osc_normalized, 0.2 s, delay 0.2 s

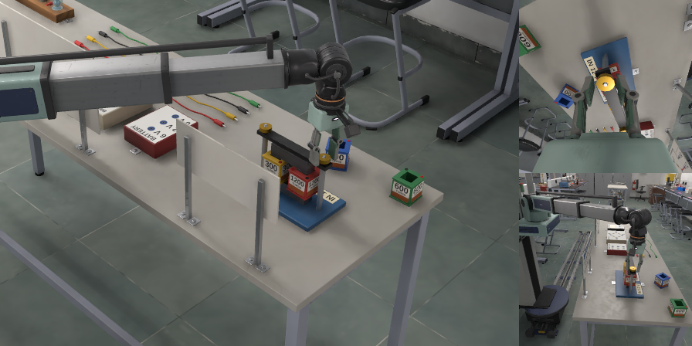R 717 -581 166, 0 0 -100, -96 28 0, 38. Base. Camera -550 -1511 1260, 60 53 -59, 68 -73 4

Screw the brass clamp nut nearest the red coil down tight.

[0.000, 0.000, 0.000, 0.000, 0.000, 0.131, 1.00, 0.000, 0.000, 0.000]
